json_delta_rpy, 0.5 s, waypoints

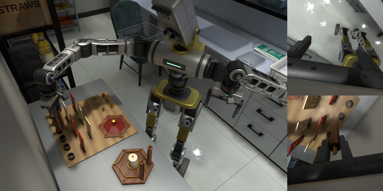R 531 -399 265, 0 0 -100, 95 32 0, 23. L 220 271 354, 0 0 -100, 0 -100 0, 110. Base. Camera 925 259 1010, -65 -33 -69, -48 88 3

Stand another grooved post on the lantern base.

{"right": {"position": {"x": -28.3, "y": 143.2, "z": 37.7}, "rotation": {"roll": 0.1, "pitch": 0.1, "yaw": 3.7}, "grip": 0.00}, "left": {"position": {"x": -0.2, "y": 0.0, "z": -0.1}}, "base": {"forward": -0.1, "left": 0.0, "turn_left": 0.0}}
